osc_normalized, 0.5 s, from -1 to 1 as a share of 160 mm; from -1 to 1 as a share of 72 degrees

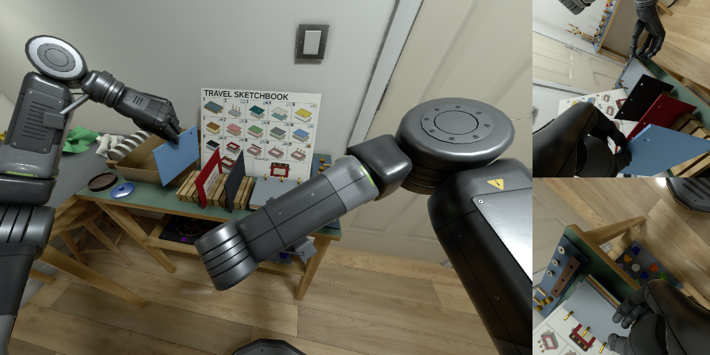R 453 16 899, 99 -12 -12, -14 -15 -98, 14, tips 15 33 125, 21 61 126, 4 62 126, -13 62 121, -28 63 109. L 574 290 1012, 42 -5 -91, 12 99 0, 0, tips 15 -41 124, 18 -53 126, 6 -44 65, -9 -41 57, -21 -41 52. Base. Head 4 33. Camera 172 9 1260, 73 6 -68, 7 -100 -1

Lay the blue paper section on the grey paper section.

[-0.069, 0.116, 0.095, 0.099, -0.138, 0.205, 0.72, 0.000, 0.000, 0.000, 0.000, 0.000, 0.000, 0.000, 0.000, 0.000, 0.000, -0.007, 0.000, 0.000, 0.000, 0.000, -0.090, -0.062, 0.478, -0.099, 0.030, -0.036, 1.00, 0.000, 0.000, 0.000, -0.002, 0.008, -0.003, 0.000, -0.006, -0.003, -0.006, -0.005, -0.003, 0.000, 0.000, 0.000, 0.000, 0.000, 0.000, 0.000, 0.000]
